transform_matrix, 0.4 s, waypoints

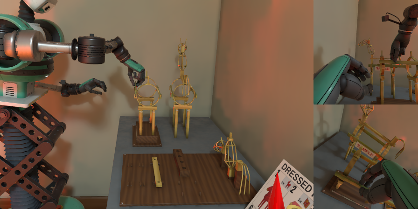R 500 145 263, -1 14 -99, 100 0 -1, 2, tips 15 35 124, 24 52 124, 7 52 124, -10 41 58, -20 38 54. L 314 272 196, 79 -50 -35, -57 -38 -73, 13, tips 15 -33 124, 21 -61 125, 4 -61 125, -12 -62 122, -28 -63 109. Base. Camera 479 -1209 524, 9 96 -26, 100 -9 4
right matrix: 0.006 1.000 -0.013 0.500 0.990 -0.005 0.141 0.145 0.141 -0.013 -0.990 0.263; gripper: 0.002; thumb: 0.015 0.035 0.124; index: 0.024 0.052 0.124; middle: 0.007 0.052 0.124; ring: -0.010 0.041 0.058; little: -0.020 0.038 0.054
left matrix: -0.234 -0.566 0.790 0.314 -0.778 -0.379 -0.502 0.272 0.584 -0.732 -0.352 0.196; gripper: 0.013; thumb: 0.015 -0.033 0.124; index: 0.021 -0.061 0.125; middle: 0.004 -0.061 0.125; ring: -0.012 -0.062 0.122; little: -0.028 -0.063 0.109
base: 0.000 0.000 0.000

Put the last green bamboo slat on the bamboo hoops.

right matrix: 0.010 1.000 0.000 0.501 0.992 -0.010 0.129 0.147 0.129 -0.001 -0.992 0.260; gripper: 0.000; thumb: 0.015 0.040 0.123; index: 0.022 0.049 0.123; middle: 0.006 0.051 0.123
left matrix: -0.234 -0.567 0.790 0.314 -0.778 -0.379 -0.502 0.271 0.583 -0.732 -0.352 0.196; thumb: 0.015 -0.032 0.124; middle: 0.004 -0.061 0.124; ring: -0.012 -0.061 0.122
